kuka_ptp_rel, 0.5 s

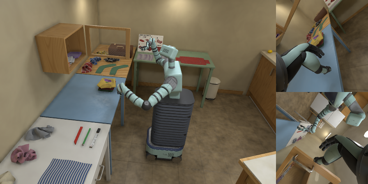R joints 25 68 45 119 153 -87 -70, 381 -310 462, 90 41 -18, -41 91 1, 34, tips 12 16 104, 17 62 105, 4 63 105. L joints 53 55 -29 95 114 -80 -8, 547 180 142, 5 -13 -99, -39 91 -14, 42, tips 12 -12 104, 18 -67 105, 4 -67 105. Torso joints 218. Base. Camera 289 1805 1227, 4 -84 -54, -100 -8 5

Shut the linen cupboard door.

R: PTP_REL {A1 5.53, A2 1.45, A3 -7.41, A4 -7.23, A5 1.28, A6 -1.18, A7 -4.69}
R: GRIP(33.8)
L: PTP_REL {A1 0.06, A2 -0.05, A3 -0.05, A4 -0.04, A5 -0.04, A6 -0.02, A7 0.04}
L: GRIP(42.6)
